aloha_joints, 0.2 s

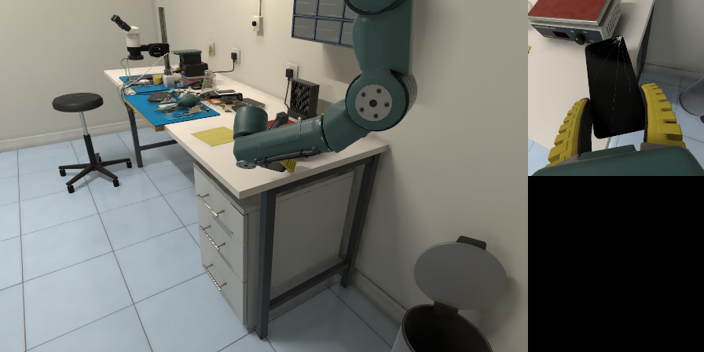R joints -114 -49 25 88 -49 -68 -75, 130 206 807, 61 35 -71, 50 -87 0, 69. Torso joints 393. Base. Camera -370 -436 1218, 51 71 -49, 83 -56 3
[-1.981, -0.855, 0.445, 1.530, -0.852, -1.183, -1.313, 0.75, 0.393, 0.000, 0.000, 0.000]

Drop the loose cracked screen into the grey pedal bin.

[-1.738, -0.833, 0.440, 1.516, -0.882, -1.114, -1.375, 0.55, 0.393, 0.000, 0.000, 0.000]
